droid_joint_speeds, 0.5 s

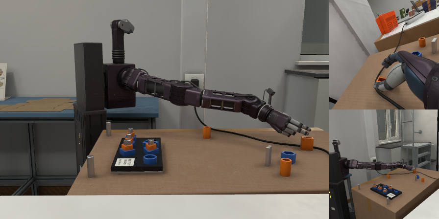R joints 59 77 -60 38 24 -34 144, 423 -821 76, 76 -49 -42, -54 -84 -1, 51, tips 12 8 104, 20 71 105, 5 71 106, -8 34 55, -18 33 50. Torso joints 561. Base. Camera -439 -1462 321, 45 87 -19, 89 -46 1

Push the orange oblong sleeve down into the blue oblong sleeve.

[0.01, 0.00, 0.04, -0.01, 0.00, -0.01, -0.05, 0.37, 0.000, 0.000, 0.000, 0.000, 0.000, 0.000, 0.000, 0.000, 0.000, 0.000, 0.000, 0.000, 0.000, 0.000, 0.000, -0.019, 0.000, 0.000, 0.000]
